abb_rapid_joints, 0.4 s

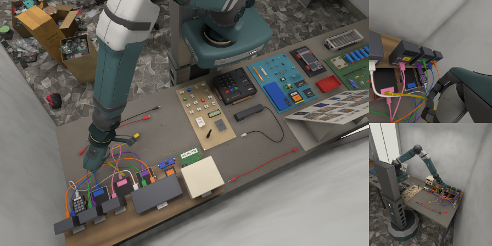R joints 68 47 101 -7 -13, 294 -558 995, -12 -8 -99, 54 -84 0, 0, tips 17 37 105, 20 48 106, 6 45 63. Torso joints 800. Base. Camera 520 -355 1690, -33 18 -93, 40 92 3
MoveAbsJ [67.9,47.3,101.4,-6.5,-13.2], vmax, fine, tool0;
g_MoveTo 0.0;
Set_thumb [17.5,37.3,105.2];
Set_index [19.8,47.9,106.2];
Set_middle [6.4,44.7,62.7];
Set_torso [800.3];
Set_base [0.0,0.0,0.0];

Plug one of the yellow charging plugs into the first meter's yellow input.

MoveAbsJ [69.4,46.7,101.7,-6.2,-12.4], vmax, fine, tool0;
g_MoveTo 0.4;
Set_thumb [18.5,47.1,100.1];
Set_index [21.8,39.1,100.2];
Set_middle [6.4,44.7,63.0];
Set_base [0.1,0.0,0.0];
